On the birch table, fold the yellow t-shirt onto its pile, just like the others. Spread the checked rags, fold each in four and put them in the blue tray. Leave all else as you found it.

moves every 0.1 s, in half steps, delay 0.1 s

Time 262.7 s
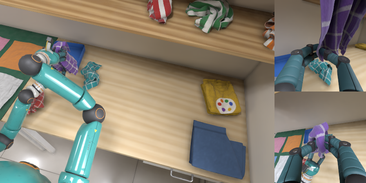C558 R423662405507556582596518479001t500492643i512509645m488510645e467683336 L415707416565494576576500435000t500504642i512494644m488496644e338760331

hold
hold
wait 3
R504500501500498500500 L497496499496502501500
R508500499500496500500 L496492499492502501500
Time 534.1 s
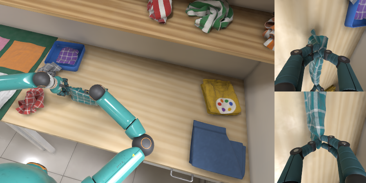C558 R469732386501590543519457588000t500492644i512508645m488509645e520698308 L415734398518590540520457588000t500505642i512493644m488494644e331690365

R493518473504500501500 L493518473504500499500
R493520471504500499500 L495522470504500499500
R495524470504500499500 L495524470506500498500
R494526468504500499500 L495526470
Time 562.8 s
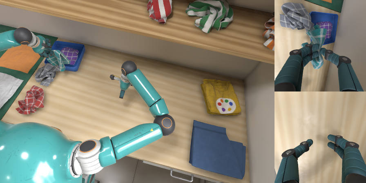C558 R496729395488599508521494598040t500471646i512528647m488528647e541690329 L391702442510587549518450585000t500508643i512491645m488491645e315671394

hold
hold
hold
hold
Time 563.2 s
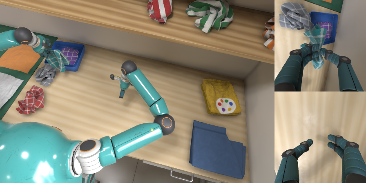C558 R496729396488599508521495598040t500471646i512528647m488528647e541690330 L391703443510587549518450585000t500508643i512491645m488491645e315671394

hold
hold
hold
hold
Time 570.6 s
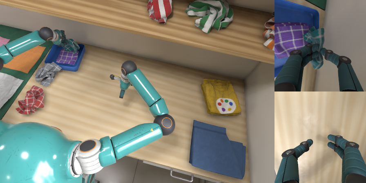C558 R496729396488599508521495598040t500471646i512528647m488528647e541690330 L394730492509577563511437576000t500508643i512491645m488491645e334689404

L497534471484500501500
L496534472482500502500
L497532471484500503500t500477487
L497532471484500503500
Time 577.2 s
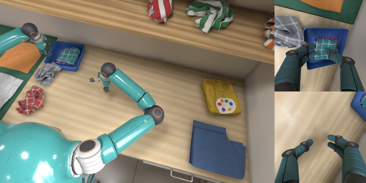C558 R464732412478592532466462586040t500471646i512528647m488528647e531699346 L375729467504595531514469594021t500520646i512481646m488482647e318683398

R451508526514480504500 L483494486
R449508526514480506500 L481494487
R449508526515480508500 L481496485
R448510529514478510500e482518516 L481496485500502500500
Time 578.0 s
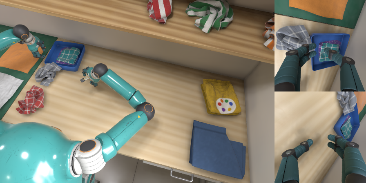C558 R441736425456580540447440561040t500471646i512528647m488528647e522709354 L367727461504595531514468594021t500520646i512481646m488482647e309681393

R444518534515474516500 L483496484
R444518536515476516500 L481494487m500499500
R444520534515478516500 L481496487498500501500
R446520534515478516500t500501500 L481496487
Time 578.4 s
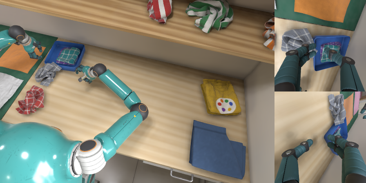C558 R428740432439569539445428543039t500471646i512527647m488527647e514717357 L363726458504595531514469594022t500520646i512481646m488481647e306680390

R447520533515478514500 L483496486498500501500
R449520531512482513500 L483496486t500501500i500499500m500499500
R450518528510484512500 L481498487498500501500
R453516525510486512500 L484498488i500499500
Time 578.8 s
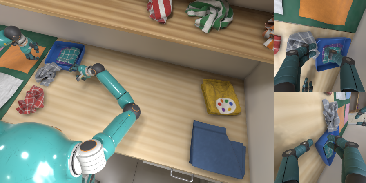C558 R417745439428560534447420528038t500472646i512527647m488527647e504724361 L359726455504595530514470594023t500520646i512481646m488480647e302679387

R457516522509490508500 L484496488498500501500
R458516519506492506500 L486496488
R461512516504494505500 L484496490498500501500
R465510515 L486498490t500501500i500499500m500499500
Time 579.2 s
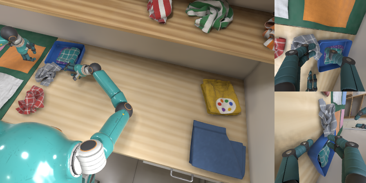C558 R408747443422555532450416521038t500472646i512527647m488527647e497726363 L356725453504596529514471594023t500521646i512480646m488480647e300679385

R467510514501498502500 L486498490497500499500
R470512511501498504500 L487498491
R474510510501498504500 L487498491498500501500
R476508510 L489498491
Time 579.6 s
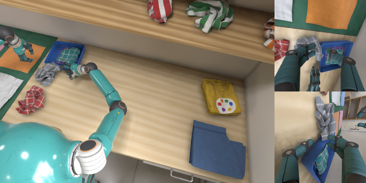C558 R401750446420552530451415519038t500472646i512527647m488527647e488728365 L353725451504596528514472595025t500522646i512479647m488479647e297678383

R478506509 L489498493498500501500
R481508506 L492498494
R483506505501498502500 L492498494
R487506504 L494498494498500501500
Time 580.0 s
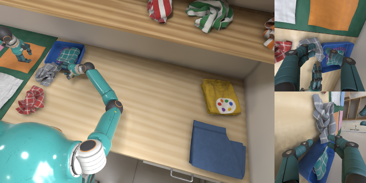C558 R396751448420552530452414518038t500472646i512527647m488527647e483728367 L351724449504596527515473595025t500522646i512479647m488479647e296677381

R490502503500500500500
L498500501
hold
hold
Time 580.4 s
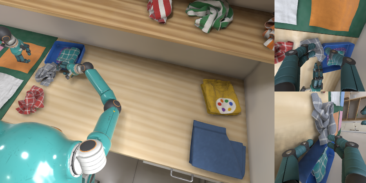C558 R395751448420552530452414518038t500472646i512527647m488527647e482728367 L350724449503596526515474595025t500522646i512479647m488479647e296677381

Rt500499500i500501500m500501500
R499502503499500498500
R495504506499500496500t500496500i500503500m500503500
R492502509499500496500
R492502509499500496500
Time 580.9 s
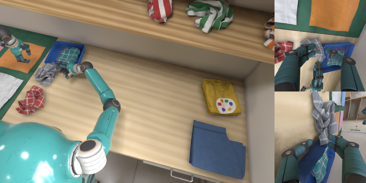C558 R395752449421553530450415519043t500469646i512529647m488529647e480726368 L350724449503596526515474595025t500522646i512479647m488479647e296677381

R492502509499500496500t500498500i500503500m500503500
R492502509i500502500
R492500507499500498500
R490500507499500498500
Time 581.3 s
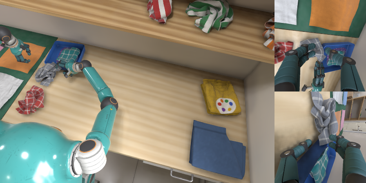C558 R393752451422555529448417519047t500467646i512531647m488532647e477725369 L350724449503596526515474595025t500522646i512479647m488479647e296677381

R489502505
R491502505
R492500507
R490498507
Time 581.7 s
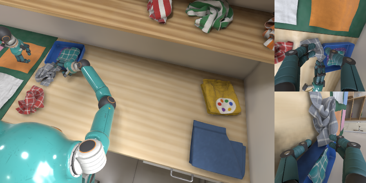C558 R391753452422556529448417520047t500467646i512531647m488532647e474724370 L350724449503596526515474595025t500522646i512479647m488479647e296677381

R489500505
R489500505
R489500505
R489500504
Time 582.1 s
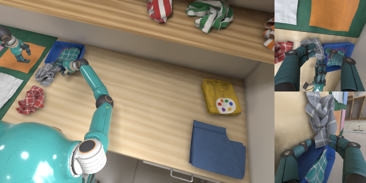C558 R389752453422556529448417519047t500467646i512531647m488532647e472723371 L350724449503596526515474595025t500522646i512479647m488479647e296677381

R490502503
R491500505
R489500505
R487500504
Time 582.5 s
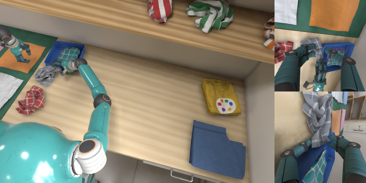C558 R386752454422556529448417519047t500467646i512531647m488532647e468721371 L350724449503596526515474595025t500522646i512479647m488479647e296677381

R490500503
R494500500
hold
hold
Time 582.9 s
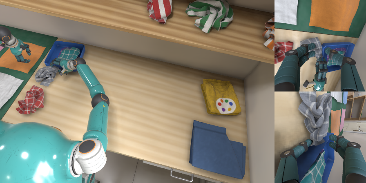C558 R385752455422556529448417519047t500467646i512531647m488532647e466721372 L350724449503596526515474595025t500522646i512479647m488479647e296677381

hold
R501500502
R497500503
R493500504
R489498505
R489496505499500498500m500499500
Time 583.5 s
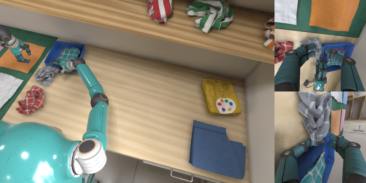C558 R384753455422556529448417519047t500467646i512531647m488532647e464720372 L350724449503596526515474595025t500522646i512479647m488479647e296677381

R490494503
R492494502t500502500i500499500
R494494502t500501500
R496492501
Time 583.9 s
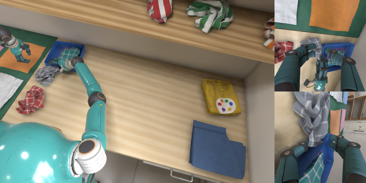C558 R382751456423556529447417520046t500468646i512531647m488531647e462718373 L350724449503596526515474595025t500522646i512479647m488479647e296677381

hold
hold
hold
R502498499t500501500m500499500
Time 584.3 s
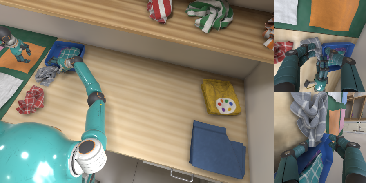C558 R381751456423556529447417520046t500468646i512531647m488531647e462718373 L350724449503596526515474595025t500522646i512479647m488479647e296677381

Rt500506499i500496499m500496499
R503500497t500504500i500496500m500496500
R503500497t500506498i500495499m500495499
R503500497t500515495i500488497m500488497
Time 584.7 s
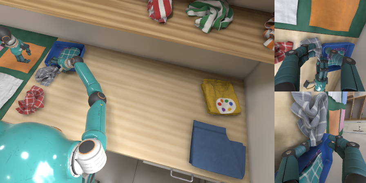C558 R382750456423556529447417520037t500473645i512527646m488527647e463718373 L350724449503596526515474595025t500522646i512479647m488479647e296677381

R503498497t500504500i500496500m500495500
R503498497t500501502i500497501m500497501e511496501
R503500497t500498502i500501501m500501501
R503500497t500511497i500492498m500492498
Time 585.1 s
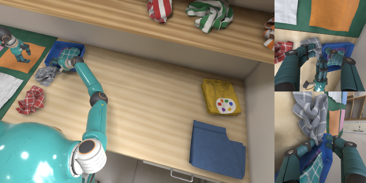C558 R383750455423556529447417520026t500478645i512522646m488522646e465718373 L350724449504596526515474595025t500522646i512479647m488479647e296677381

R503500495t500504500i500496500m500496500
Rt500502501i500497501m500497501
R503500497t500501502i500498501m500498501
R503500497i500497501m500496501
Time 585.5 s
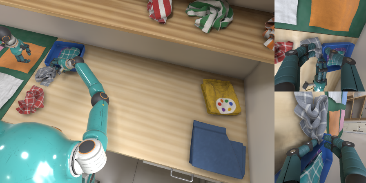C558 R383750454423556529447417520017t500484645i512517646m488517647e466719372 L350724449503596526515474595025t500522646i512479647m488479647e296677381

R503498497t500504500i500496500m500495500
R503498497t500503500i500496500m500495500
R503500497t500505500i500495500m500494500
R503500497t500505500i500495500m500495500
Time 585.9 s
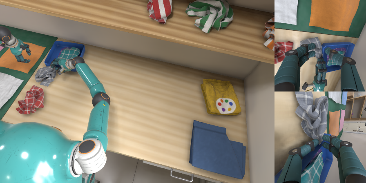C558 R384750454423556529447417520007t500488645i512513646m488511647e468719372 L350724449503596526515474595025t500522646i512479647m488479647e296677381

R503498497t500505500i500495500m500495500
Rt500505500i500495500m500494500
Rt500505500i500495500m500494500
Rt500506499i500494499m500493499
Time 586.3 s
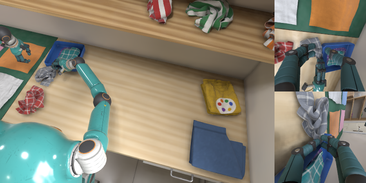C558 R384750453423556529447417520000t500491647i512509647m488508648e469720372 L350724449503596526515474595025t500522646i512479647m488479647e296677381

Rt500502499i500493499m500492499
Ri500492499m500496498
hold
Rt500517492i500490494m500487493
Rt500528485i500482489m500478489
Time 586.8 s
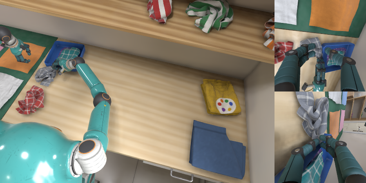C558 R384750453423556529447417520000t500490647i512506648m488506648e469720372 L350724449503596526515474595025t500522646i512479647m488479647e296677381

Rt500534478i500476485m500472484
Ri500476486
Rt500533479
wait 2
R499494498
R501486496500502500500
R500478492
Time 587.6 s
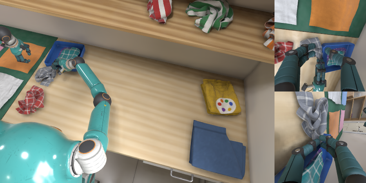C558 R384748453423556530447417520000t500491646i512505647m488507648e470719372 L350724449503596526515474595025t500522646i512479647m488479647e296677381

R501476491499504498500
R501472489497504499500
R501472489497504499500
R501472489499504498500
